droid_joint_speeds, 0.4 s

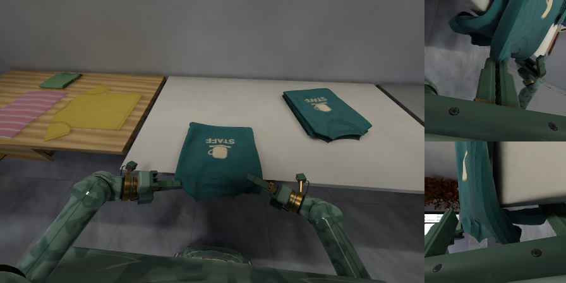R joints -13 20 -3 119 101 -57 -170, 384 -123 -2, 52 82 -23, 21 -39 -90, 103. L joints -14 31 0 135 93 -75 -121, 334 141 28, 32 -79 -51, 16 -49 86, 3. Torso joints 279. Base. Camera 165 6 488, 62 5 -78, 8 -100 0

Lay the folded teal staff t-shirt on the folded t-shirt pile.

[-0.01, -0.10, -0.13, 0.07, -0.24, 0.08, 0.17, 0.07, 0.00, 0.00, 0.00, 0.00, 0.00, 0.00, 0.00, 1.00, 0.000, 0.000, 0.000, 0.000]
